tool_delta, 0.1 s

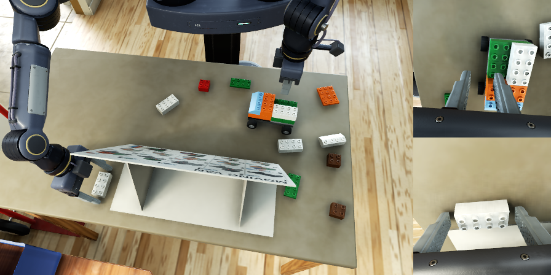R -322 755 266, 40 91 -7, 18 0 98, 84. L 178 661 502, 0 100 0, -25 0 -97, 30. Base. Camera 773, -5 88 47, 100 5 0

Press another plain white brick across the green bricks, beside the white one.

R500500501500500500468 B500500500
